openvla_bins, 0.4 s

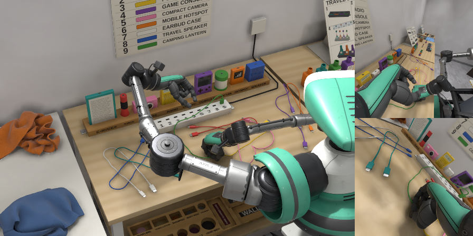R 126 147 1813, 0 74 68, -69 -49 53, 0, tips 17 39 106, 19 52 107, 6 44 70, -10 40 62, -21 40 56. L 45 -55 1638, 63 76 18, -52 58 -63, 11, tips 15 -29 124, 15 -66 125, 6 -44 74, -10 -40 66, -21 -39 59. Base. Camera 1324, 1 -74 -67

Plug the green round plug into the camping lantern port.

114 141 111 128 128 128 1 128 128 128 128 128 128 128 128 126 128 129 125 128 128 126 128 128 128 128 128 128 30 128 128 128 128 128 128 128 128 128 128 128 128 128 128 128 128 128 128
